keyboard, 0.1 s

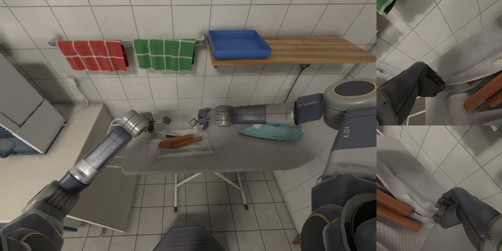R 72 573 478, -3 100 8, -28 -9 96, 17, tips 15 31 124, 21 62 125, 4 62 125, -13 63 122, -28 65 109. L -175 555 437, -2 100 8, 14 8 -99, 0, tips 15 -41 125, 21 -52 126, 4 -50 126, -13 -47 122, -28 -49 109. Base. Camera 1494, 0 77 64, 100 0 0

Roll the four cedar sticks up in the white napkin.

L> a1 r4 w4
